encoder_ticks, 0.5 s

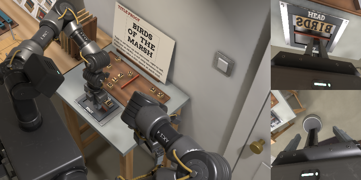R joints 132 31 -89 137 -77 41 -159, 343 -177 1259, 0 0 -100, 0 -100 0, 110. L joints 87 44 -122 122 -61 -19 -4, 386 304 891, 0 0 -100, 22 -97 0, 19. Torso joints 834. Camera -18 -676 2347, 33 52 -79, 86 -51 1
3545,2400,1040,3605,1173,2509,242,110,3042,2553,658,3433,1351,1835,2004,19,834

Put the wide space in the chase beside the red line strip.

3545,2400,1039,3604,1172,2509,241,110,3027,2551,662,3386,1366,1845,1962,0,834
